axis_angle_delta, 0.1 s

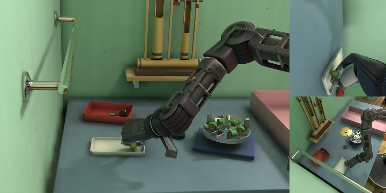R 575 -37 824, 49 -53 -69, 74 68 0, 9, tips 13 23 104, 13 53 105, 5 37 53, -9 35 47, -19 35 43. Base. Camera -118 772 1373, 59 -72 -36, -76 -64 4

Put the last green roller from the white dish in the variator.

position: 0.0 0.0 -0.2; rotation: 0.88 0.28 -0.38 0.2; gripper: 0.0; thumb: 0.1 1.6 -0.5; index: 0.2 -1.4 -0.5; middle: 0.0 0.0 0.0; ring: 0.0 -0.1 0.1; little: 0.0 0.0 0.0
base: 0.0 0.0 0.0
